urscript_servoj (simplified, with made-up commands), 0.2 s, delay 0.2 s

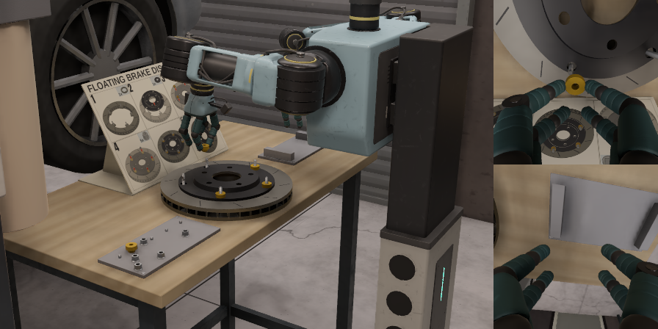R joints 93 78 -99 119 -90 89 -58, 382 -325 968, -10 -2 -99, 17 -99 0, 59, tips 19 -37 131, 19 38 131, -19 37 131, -19 -37 131. L joints 94 3 -105 70 93 -76 -24, 517 -40 955, 10 0 -100, 2 100 1, 20, tips 19 17 131, 19 -19 131, -19 -14 130, -19 15 130. Torso joints 735. Base. Camera -565 1375 1546, 52 -78 -35, -84 -55 0
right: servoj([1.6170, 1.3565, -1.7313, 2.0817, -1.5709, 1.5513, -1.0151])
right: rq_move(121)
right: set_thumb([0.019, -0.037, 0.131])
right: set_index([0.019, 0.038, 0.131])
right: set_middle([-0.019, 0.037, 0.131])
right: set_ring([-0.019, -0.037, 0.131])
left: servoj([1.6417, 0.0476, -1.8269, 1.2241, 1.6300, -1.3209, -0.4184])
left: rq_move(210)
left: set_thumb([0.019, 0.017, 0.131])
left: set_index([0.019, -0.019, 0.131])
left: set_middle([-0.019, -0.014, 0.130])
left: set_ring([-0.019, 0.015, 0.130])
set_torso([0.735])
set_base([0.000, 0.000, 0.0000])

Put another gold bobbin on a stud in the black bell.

right: servoj([1.6169, 1.3566, -1.7312, 2.0812, -1.5699, 1.5507, -1.0158])
right: rq_move(122)
right: set_middle([-0.019, 0.038, 0.131])
left: servoj([1.6254, 0.0022, -1.8272, 1.1573, 1.6224, -1.3182, -0.3934])
left: rq_move(247)
left: set_thumb([0.019, 0.010, 0.129])
left: set_index([0.019, -0.007, 0.127])
left: set_middle([-0.019, -0.006, 0.128])
left: set_ring([-0.019, 0.008, 0.128])
